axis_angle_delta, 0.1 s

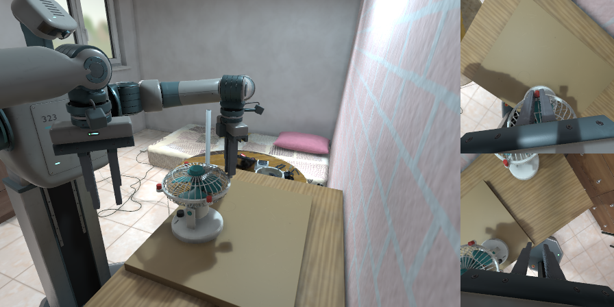R 448 -127 296, 0 0 -100, -57 -82 0, 30. L 512 256 216, 0 0 -100, 83 -56 0, 14. Base. Camera 889 -386 611, -46 78 -41, 85 52 3

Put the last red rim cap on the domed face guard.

right position: 0.0 0.0 0.0; rotation: 0.14 0.99 -0.02 0.1
left position: 0.0 0.0 -0.4; rotation: 0.97 0.25 0.08 0.1; gripper: 0.0
base: 0.0 0.0 0.0
